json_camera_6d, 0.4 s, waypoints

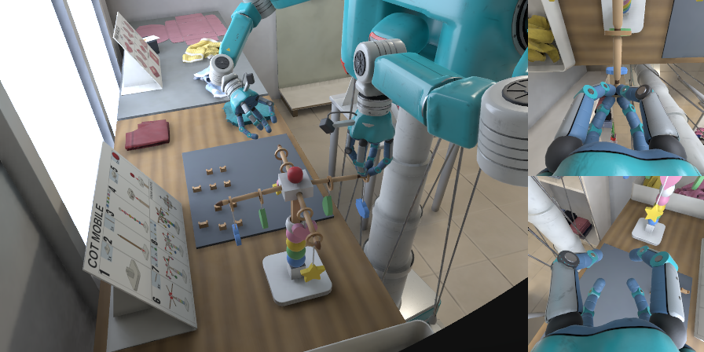R 0 -134 1050, 57 79 -20, -75 61 27, 53, tips 0 -33 123, 33 0 123, 0 33 123, -33 0 123. L 203 -15 757, 4 83 55, -83 -28 48, 7, tips 0 10 123, 10 0 122, 0 -11 122, -11 0 122. Base. Camera 771, -6 -78 -62
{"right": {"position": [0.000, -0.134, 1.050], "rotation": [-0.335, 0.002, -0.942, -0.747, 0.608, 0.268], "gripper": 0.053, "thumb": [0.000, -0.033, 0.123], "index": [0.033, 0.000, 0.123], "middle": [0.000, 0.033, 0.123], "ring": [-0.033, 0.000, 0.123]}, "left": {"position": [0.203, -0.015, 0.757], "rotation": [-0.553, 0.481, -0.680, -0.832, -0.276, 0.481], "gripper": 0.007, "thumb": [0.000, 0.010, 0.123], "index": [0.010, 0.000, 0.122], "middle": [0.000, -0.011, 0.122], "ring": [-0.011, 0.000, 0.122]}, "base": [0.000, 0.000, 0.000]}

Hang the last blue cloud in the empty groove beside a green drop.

{"right": {"position": [0.000, -0.134, 1.050], "rotation": [-0.336, 0.002, -0.942, -0.747, 0.608, 0.268], "gripper": 0.053, "thumb": [0.000, -0.032, 0.123], "index": [0.033, 0.000, 0.123], "middle": [0.000, 0.033, 0.123], "ring": [-0.033, 0.000, 0.123]}, "left": {"position": [0.188, -0.013, 0.755], "rotation": [-0.551, 0.516, -0.656, -0.834, -0.312, 0.455], "gripper": 0.000, "thumb": [0.000, 0.007, 0.121], "index": [0.007, 0.000, 0.121], "middle": [0.000, -0.008, 0.121], "ring": [-0.008, 0.000, 0.120]}, "base": [0.000, 0.000, 0.000]}
